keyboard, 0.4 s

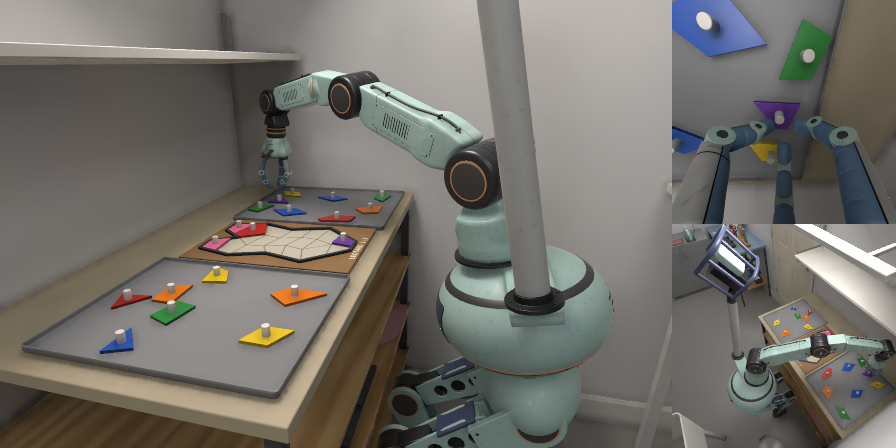R -199 339 1403, -7 100 6, -74 -9 67, 26, tips 0 -21 146, 18 11 147, -19 11 147. Base. Camera 404, -1 33 95, 100 4 0

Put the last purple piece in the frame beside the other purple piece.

> d1 f5
